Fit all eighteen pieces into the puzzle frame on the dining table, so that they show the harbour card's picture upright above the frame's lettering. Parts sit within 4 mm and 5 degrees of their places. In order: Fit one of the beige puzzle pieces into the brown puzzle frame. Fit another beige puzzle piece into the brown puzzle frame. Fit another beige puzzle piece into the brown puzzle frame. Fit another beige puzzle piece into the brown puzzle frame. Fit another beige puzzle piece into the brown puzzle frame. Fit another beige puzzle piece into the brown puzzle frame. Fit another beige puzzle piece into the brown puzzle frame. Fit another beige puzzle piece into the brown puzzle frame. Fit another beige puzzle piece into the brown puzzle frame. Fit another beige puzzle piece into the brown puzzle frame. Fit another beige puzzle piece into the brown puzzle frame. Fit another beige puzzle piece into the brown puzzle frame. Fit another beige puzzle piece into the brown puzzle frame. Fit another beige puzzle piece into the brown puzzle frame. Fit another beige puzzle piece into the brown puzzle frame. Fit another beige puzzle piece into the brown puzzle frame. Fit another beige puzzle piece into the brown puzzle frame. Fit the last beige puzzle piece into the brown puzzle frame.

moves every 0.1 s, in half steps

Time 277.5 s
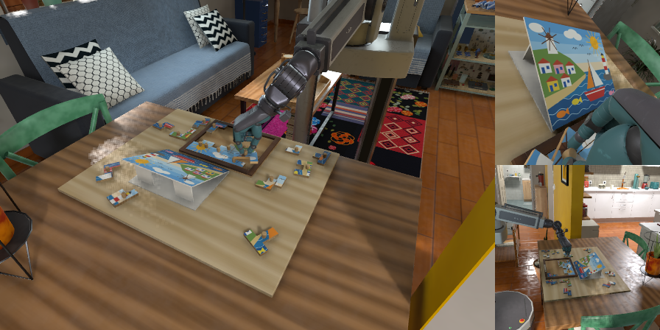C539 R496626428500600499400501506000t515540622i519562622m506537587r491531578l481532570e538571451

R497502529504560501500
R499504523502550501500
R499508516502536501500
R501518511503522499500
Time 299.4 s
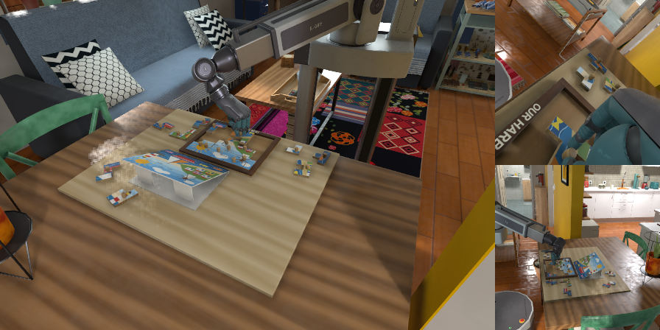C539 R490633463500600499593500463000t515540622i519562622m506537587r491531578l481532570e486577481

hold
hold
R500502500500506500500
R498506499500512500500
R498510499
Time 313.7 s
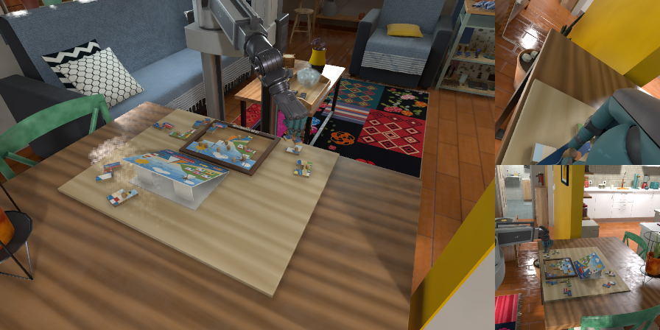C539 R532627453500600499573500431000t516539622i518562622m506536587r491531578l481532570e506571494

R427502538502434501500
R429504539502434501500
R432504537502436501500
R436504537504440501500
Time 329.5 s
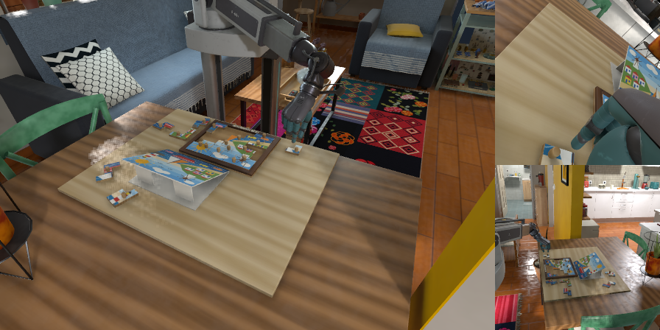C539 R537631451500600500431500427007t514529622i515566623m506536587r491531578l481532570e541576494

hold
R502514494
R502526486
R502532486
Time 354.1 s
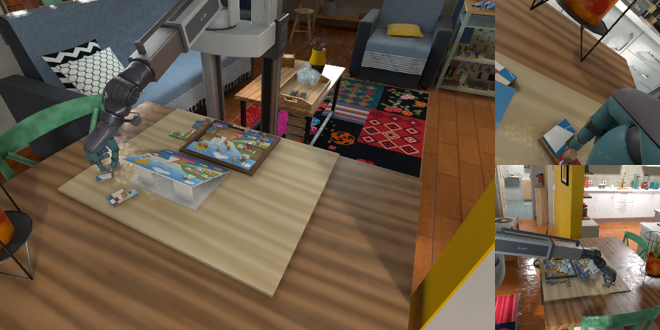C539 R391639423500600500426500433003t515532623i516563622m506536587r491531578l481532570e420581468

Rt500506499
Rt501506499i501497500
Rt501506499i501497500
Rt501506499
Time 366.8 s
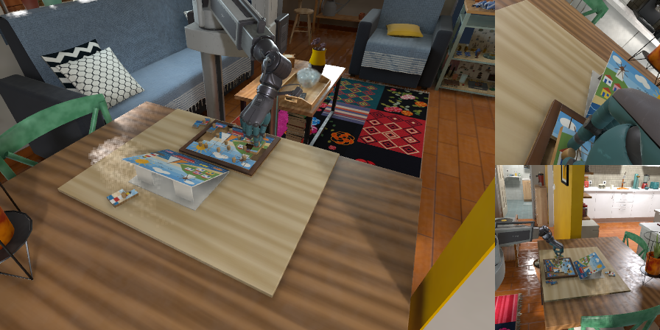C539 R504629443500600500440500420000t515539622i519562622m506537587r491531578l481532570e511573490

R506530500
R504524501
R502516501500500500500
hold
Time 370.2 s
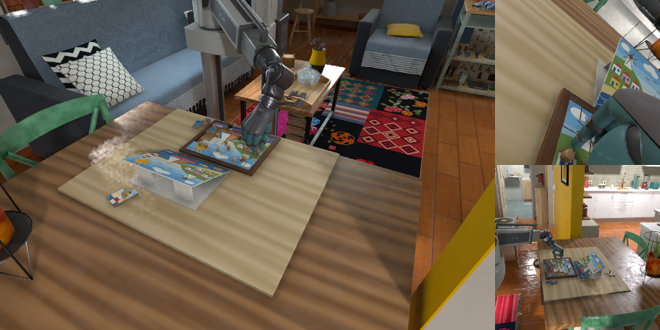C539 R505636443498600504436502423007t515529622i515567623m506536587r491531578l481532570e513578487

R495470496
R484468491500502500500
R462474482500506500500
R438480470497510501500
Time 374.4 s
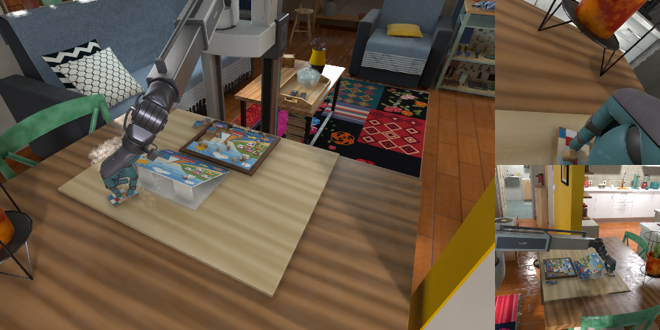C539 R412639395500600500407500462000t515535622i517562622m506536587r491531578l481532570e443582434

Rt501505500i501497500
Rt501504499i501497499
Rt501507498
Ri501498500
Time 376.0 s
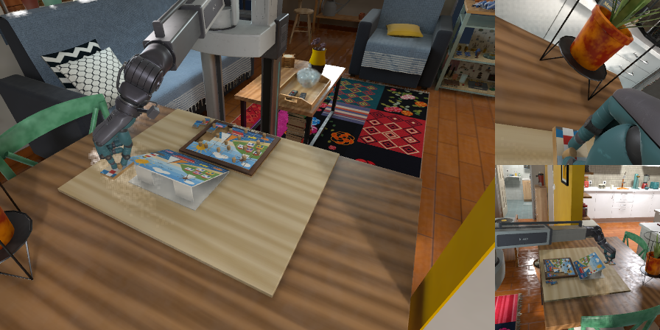C539 R415615398500600500415500448000t515540622i518563623m506537587r491531578l481532570e443562442

R531482549500436500500
R532496552500434500500
R533500550500434500500
R533502550500434500500
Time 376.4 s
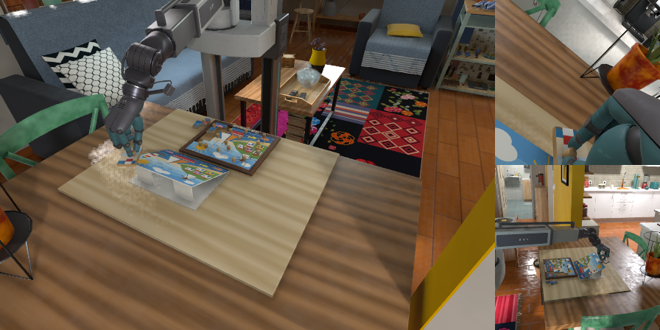C539 R421613408500600501448500415000t515540622i518563623m506537587r491531578l481532570e440559459

R532504552500434500500
R533508550500436500500
R533512550501434498500
R533514550501434498500
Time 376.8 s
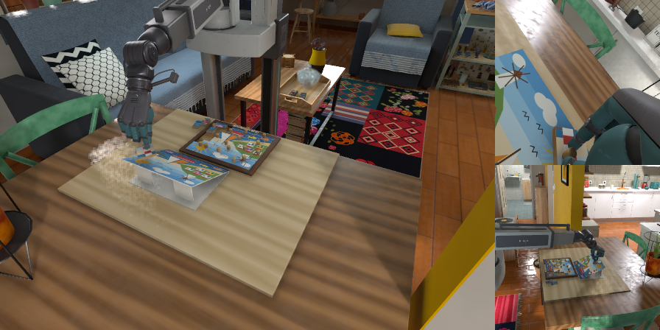C539 R427614419499600500492500400000t515540622i518563623m506537587r491531578l481532570e435560472

R532516552501434498500
R535516551501434498500
R535516551501432498500
R533518550501432498500
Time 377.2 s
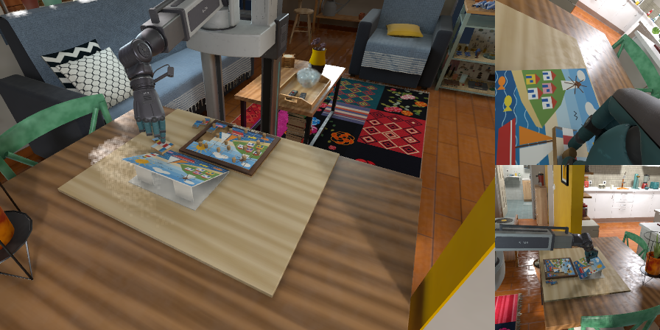C539 R435616430499600499545500411000t515540622i518563623m506537587r491531578l481532570e430562478

R533518550503434499500
R533518550503434499500
R535516551503432499500
R535516551503432499500
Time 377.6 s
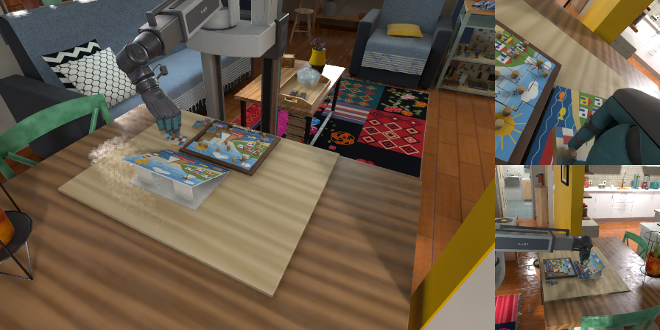C539 R441619441499600499581500442000t515540622i518563623m506537587r491531578l481532570e428564479

R535518551503432499500
R533518550503434499500
R533518550504434499500
R535518551504434501500
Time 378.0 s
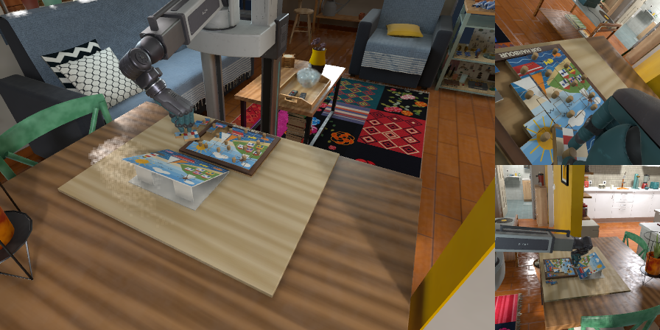C539 R447622451500600499599500485000t515540622i518563623m506537587r491531578l481532570e429567477

R535516551502434501500
R533516550502432501500
R531516547504436499500
R530516545504440501500
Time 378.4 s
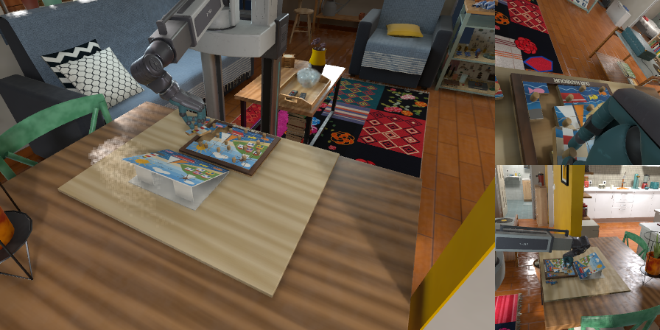C539 R454625461500600499595500531000t515540622i518563623m506537587r491531578l481532570e436569475

R526516537504452501500
R521518527502464501500
R512526516502480501500
R506530508502490501500
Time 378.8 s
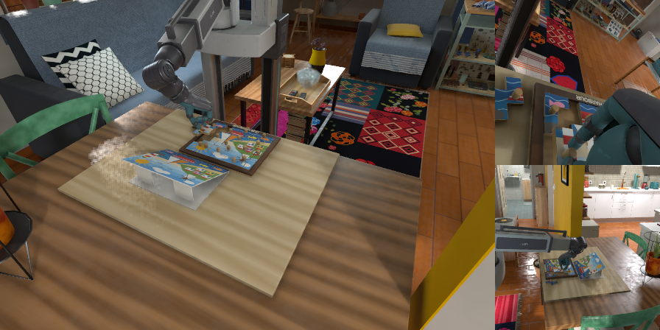C539 R457629466500600499586500551000t515540622i518563623m506537587r491531578l481532570e442572474

R503530503
R502524501
R502514501
hold
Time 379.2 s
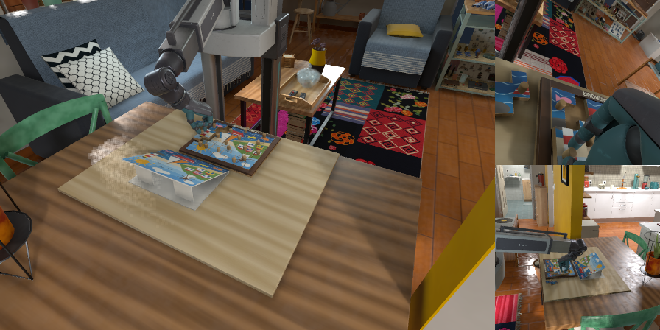C539 R457633466500600500585500552000t515540622i518563623m506537587r491531578l481532570e442576473

hold
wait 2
R503504499502500494500
R503506499504502489500
R502508501
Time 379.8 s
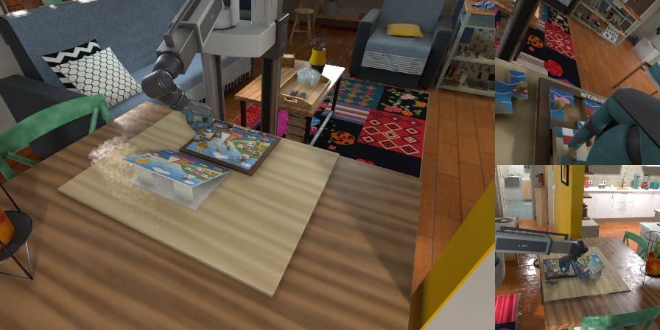C539 R457634466505600501586495551000t515540622i518563623m506537587r491531578l481532570e441577473

R502508501
R502510501
R502512501
R502510501
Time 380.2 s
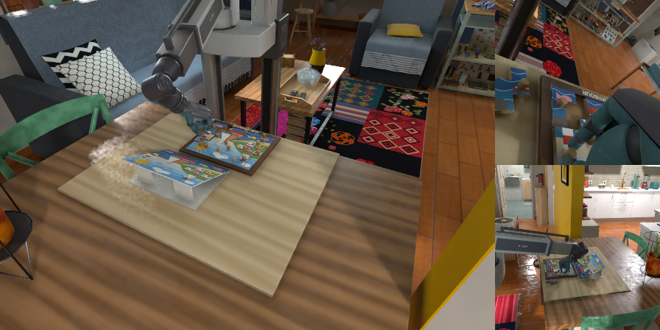C539 R457636466505600501586495551000t515540622i518563623m506537587r491531578l481532570e440579472

R502508501
R504508501
hold
hold
R502502501
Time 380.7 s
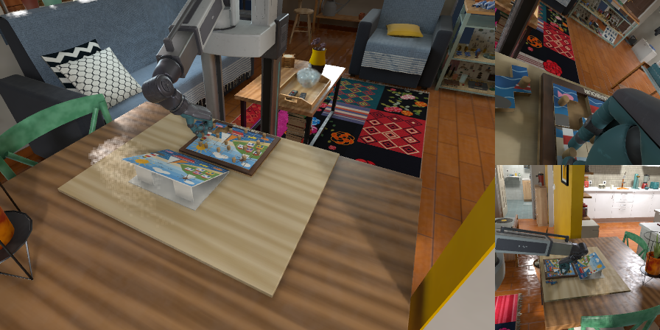C539 R457637466505600501586495551000t515540622i518563623m506537587r491531578l481532570e440580472

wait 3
Rt499500500i500498500
Rt500501500i500501500
Rt500499500
Ri500501500
Rt500499499i500501500
Ri500502500
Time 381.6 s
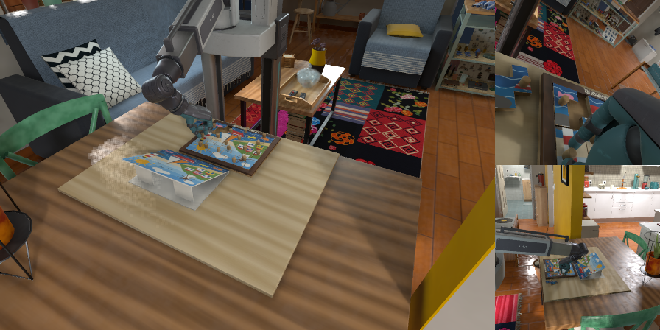C539 R457637466505600501586495551000t515538622i518564623m506536587r491531578l481532570e440580472

Rt500495500i500505501
Rt500491500i499504500
Ri498502500
Ri498499500
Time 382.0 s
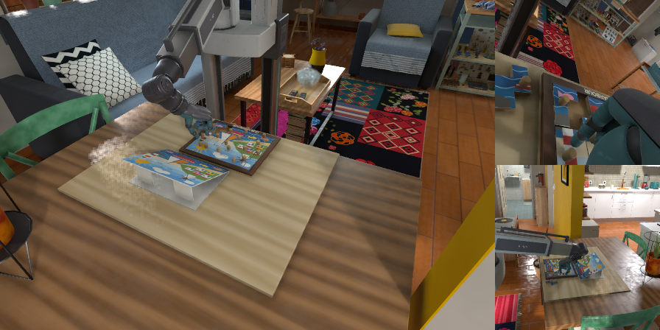C539 R457637466505600501586495551007t515531622i517568623m506536587r491531578l481532570e440580472

R502498501i498498500
R502488501
R503476505500498500500
R504468514500494500500
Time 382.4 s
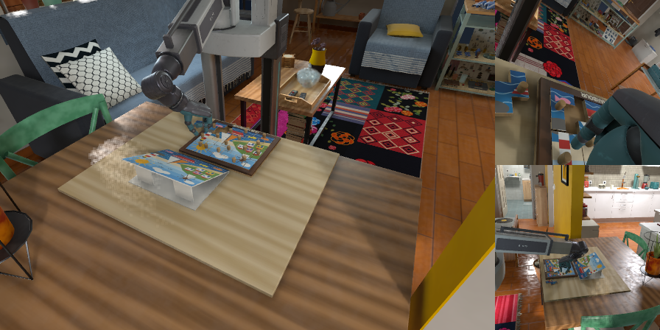C539 R457633466505600501585495552007t515529622i515566623m506536587r491531578l481532570e440578473

R503470530499488502500
R501480557499476504500
R499492577498466506500
R499498590498460506500
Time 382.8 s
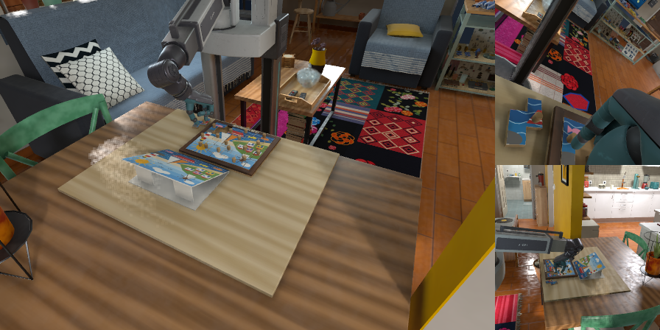C539 R456629477503600500576498565007t515529622i515566623m506536587r491531578l481532570e444573480

R501502584498464506500
R502504561499474504500
R501506536501484503500
R502508513
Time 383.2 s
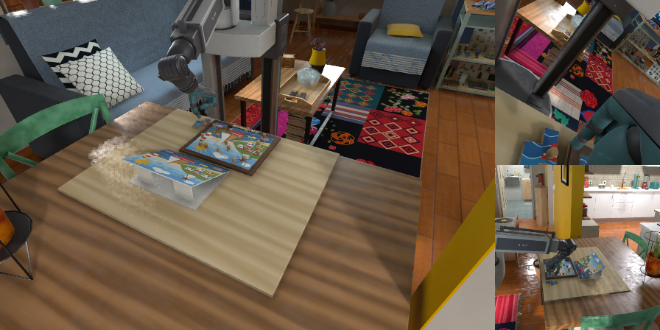C539 R456630490500600500562500579007t515529622i515566623m506536587r491531578l481532570e448573491

R503510503
hold
hold
hold
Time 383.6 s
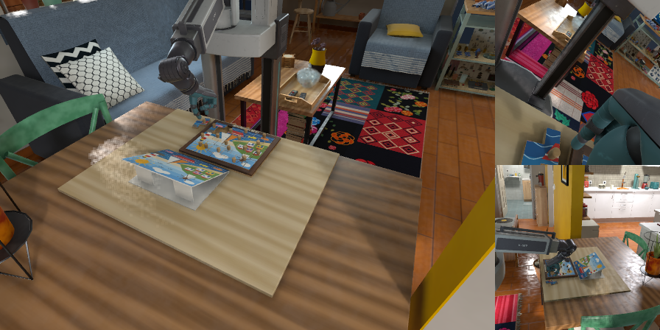C539 R456631490500600500562500579007t515529622i515566623m506536587r491531578l481532570e449574491

R501512509
R501524517
R502530515
R501530509
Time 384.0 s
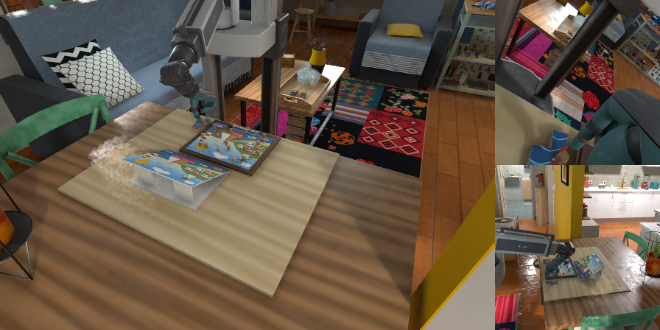C539 R456635492500600500562500579007t515529622i515566623m506536587r491531578l481532570e448577493

R501524504
R501516503
R502510501
hold
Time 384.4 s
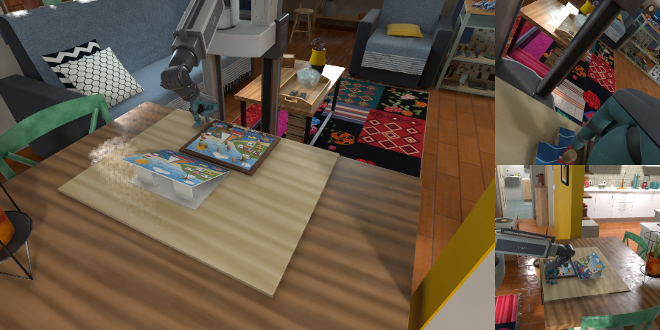C539 R455638493500600500562500579007t515529622i515566623m506536587r491531578l481532570e448580493

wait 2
Rt499503501i501497500
hold
Rt500504500
Rt501505500i501497500
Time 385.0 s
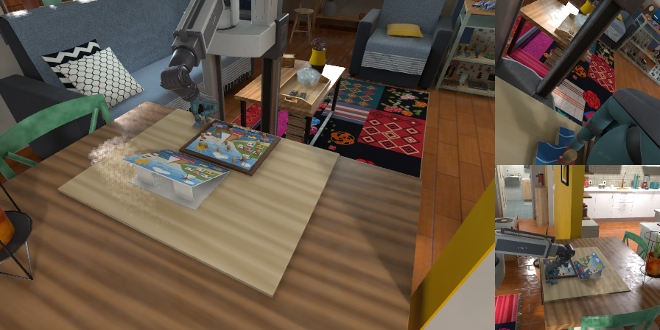C539 R455638493500600500562500579003t514532623i516564623m506536587r491531578l481532570e448580493

Rt501505500
Rt501505500i501497500
Rt501505499i501497500
Rt501505499
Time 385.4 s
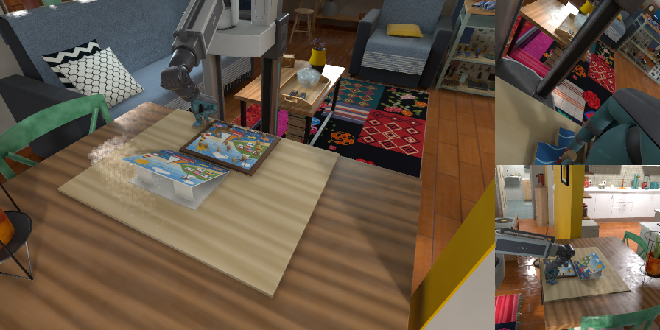C539 R455638493500600500562500579000t515537623i517561622m506536587r491531578l481532570e448580493

Rt501507498
Ri501497499
Rt500507498
Rt500507498
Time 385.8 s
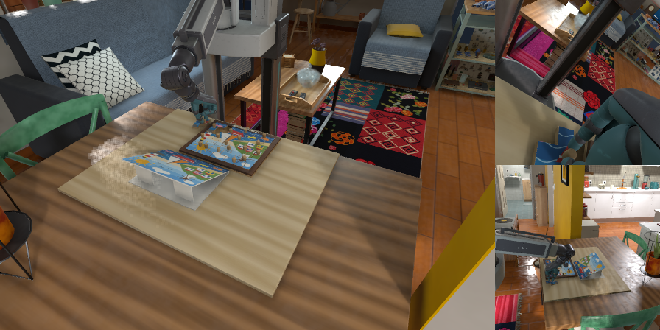C539 R455638493500600500562500579000t516539622i518562622m506536587r491531578l481532570e448580493

R504500501t499507498
R504490501t499506498
R504478501
R507466498500502500500
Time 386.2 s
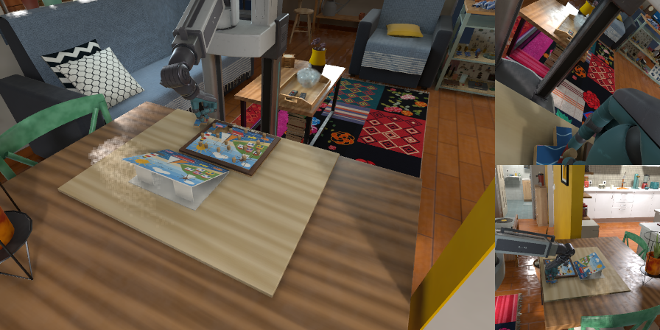C539 R455636493500600500562500579000t515539622i518562622m506537587r491531578l481532570e448578493

R516458490500506500500
R535460475500516500500
R552468462500526500500
R569482448500532500500
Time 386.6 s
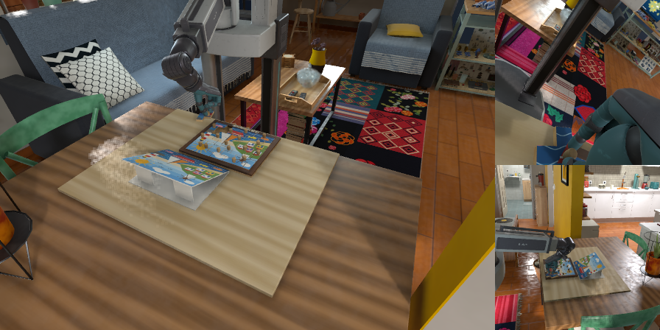C539 R462627488500600500570500572000t515539622i518562622m506537587r491531578l481532570e451571490

R577496442500536500500
R569506448498532499500
R552512462499526497500
R529520480499516497500
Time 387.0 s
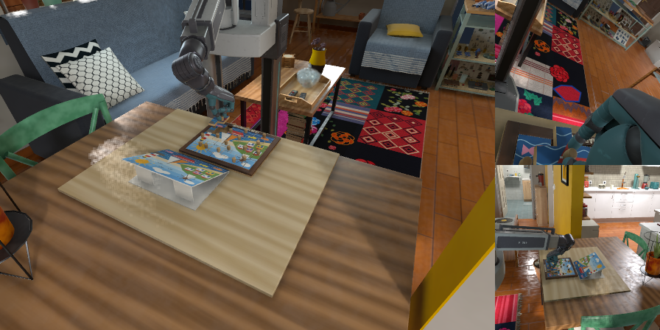C539 R474627478500600500584500555000t515539622i518562622m506537587r491531578l481532570e458571484

R513530492
R505530497
R504524501
R504514501
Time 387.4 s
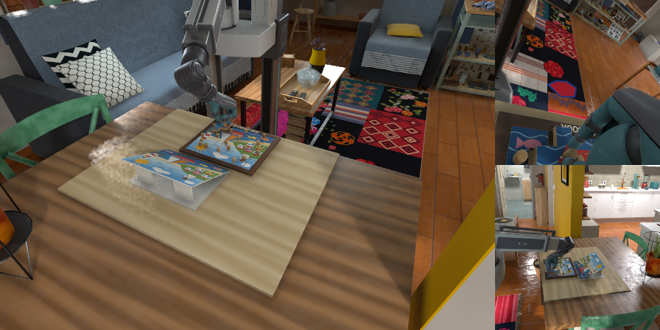C539 R476632476500600500585500552000t515539622i518562622m506537587r491531578l481532570e459575484

R502506501
hold
hold
hold
R504504501501504504500
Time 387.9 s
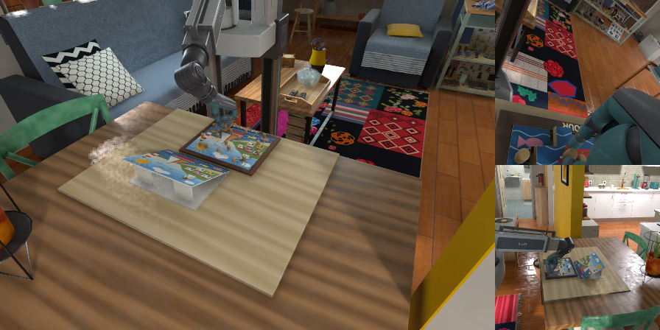C539 R476633476501600500585500552000t515539622i518562622m506537587r491531578l481532570e458576484

R504506501500506506500
R504508501500504506500
R504508501
R502510501
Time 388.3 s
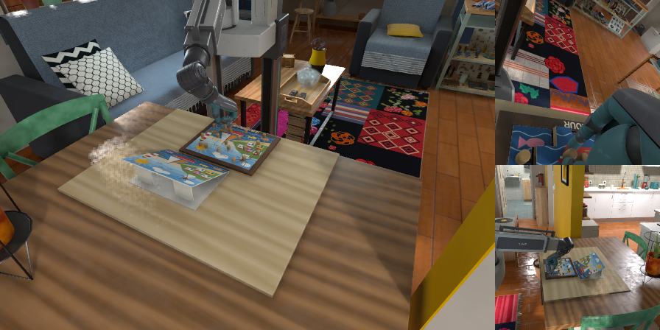C539 R476634476497600500587502550000t515539622i518562622m506537587r491531578l481532570e460576484

R502512501
R502512501
R502510501
hold
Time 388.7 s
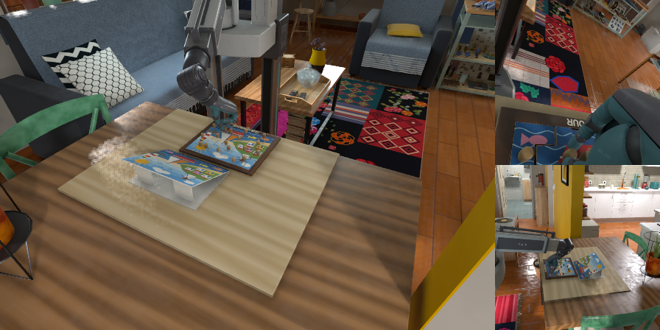C539 R476636476497600500587502550000t515539622i518562622m506537587r491531578l481532570e459578484

R501506503
hold
hold
hold
Rt500501500i500498500
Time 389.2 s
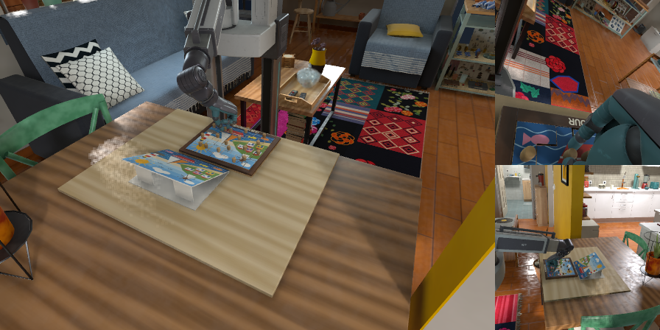C539 R476637477497600500587502550000t515539622i518562622m506537587r491531578l481532570e459578484

Rt499500500i500499500
Rt500499500i500501500
hold
Rt500499500i500501500
Ri500502500
Rt500499500
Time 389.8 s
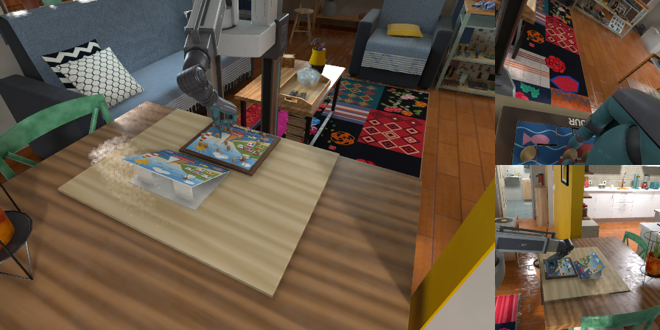C539 R476637477497600500587502550000t515537623i518564623m506536587r491531578l481532570e459578484

Rt500497499i499504500
Rt500493499i498505500
Rt500493499
R504498501i498502500
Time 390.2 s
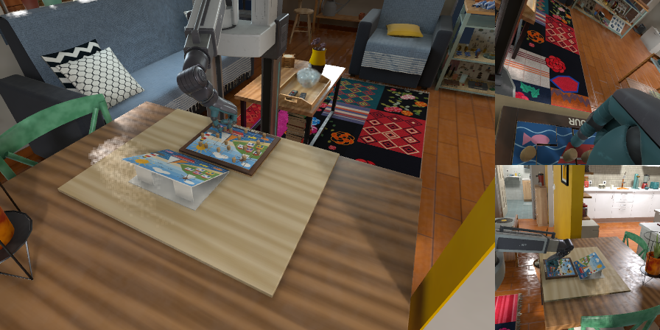C539 R476637477497600500587502550007t515531622i517569623m506536587r491531578l481532570e459578484

R504492501
R502480501i499499500
R501464503i499498500
R503450503i500497500
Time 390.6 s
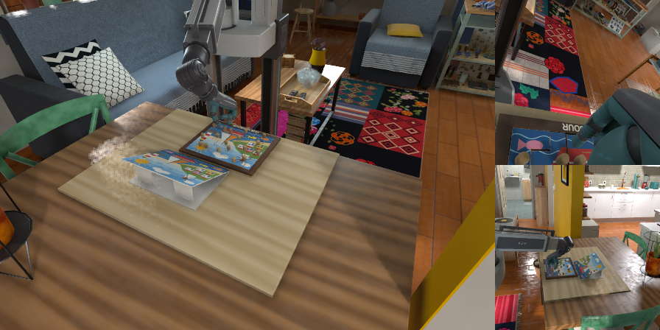C539 R476632477497600500587502550008t515530621i515569623m506536587r491531578l481532570e459575485

R504446501
R504446501501500498500
R502444501
R502442501
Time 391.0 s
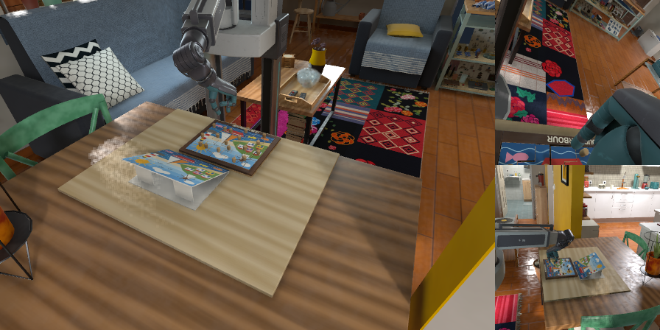C539 R476620477498600500587502550007t515530621i515566623m506536587r491531578l481532570e459565485

R504442501501500498500
R504442501
R504442501499500497500
R504446501
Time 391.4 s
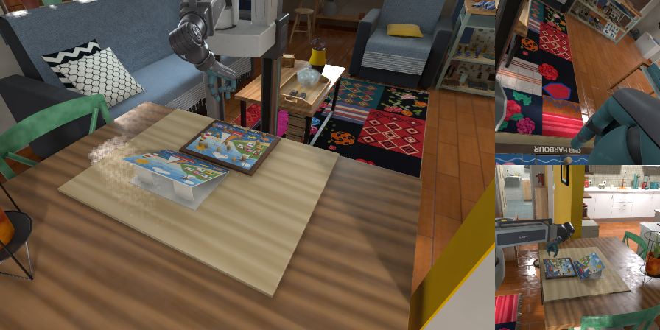C539 R476606477499600500587501550007t515530621i515566623m506536587r491531578l481532570e459555486

R503452503
R502464501
R502482501
hold
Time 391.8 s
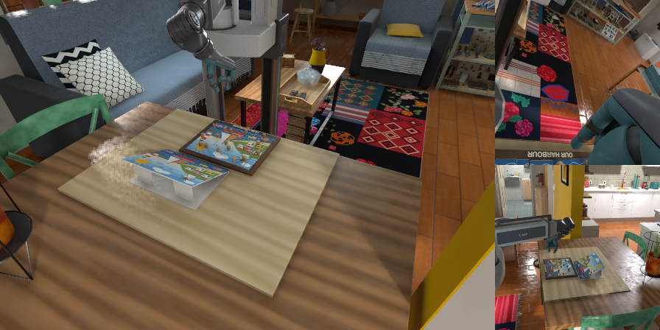C539 R476600477499600500587501550007t515530621i515566623m506536587r491531578l481532570e459548486

hold
hold
hold
R504502501
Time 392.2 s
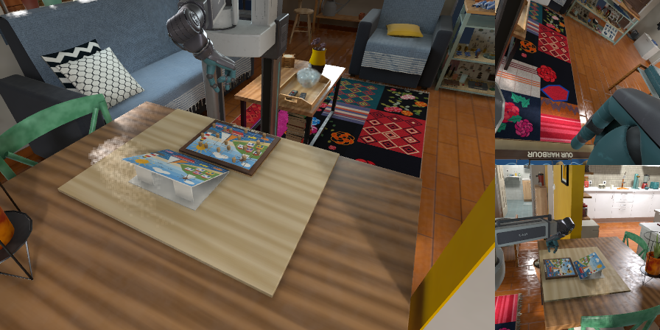C539 R476600477500600500587501550007t515530621i515566623m506536587r491531578l481532570e459548486

hold
hold
hold
hold
